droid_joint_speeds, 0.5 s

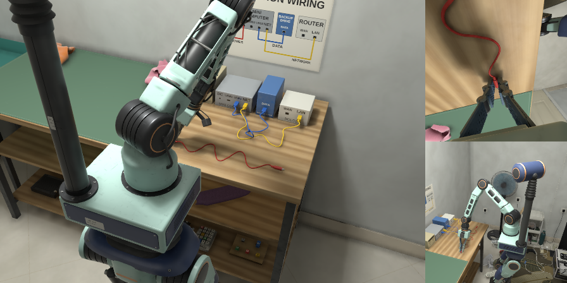R joints 22 51 29 120 7 14 -98, 431 142 23, 0 41 -91, -100 0 0, 11. Torso joints 406. Base. Camera -594 -387 917, 74 27 -62, 36 -93 2

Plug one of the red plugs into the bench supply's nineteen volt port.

[0.05, -0.15, 0.06, 0.12, 0.10, -0.06, 0.11, 1.00, 0.000, 0.000, 0.000, 0.000]
